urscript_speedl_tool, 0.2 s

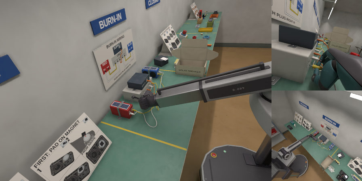R -36 752 935, -23 82 53, 55 -34 76, 0, tips 17 37 104, 19 57 104, 7 33 70, -8 29 64, -18 31 56. Base. Camera 785, -9 58 81, 99 15 0

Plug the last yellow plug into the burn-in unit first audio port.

speedl(in_tool([0.013, -0.001, 0.007, 0.00, 0.00, 0.00]), a=5)
rq_move(255)
set_thumb([0.000, 0.000, 0.000])
set_index([0.000, 0.000, 0.000])
set_middle([0.000, 0.000, 0.000])
set_ring([0.000, 0.000, 0.000])
set_little([0.000, 0.000, 0.000])
set_base([0.000, 0.000, 0.00])
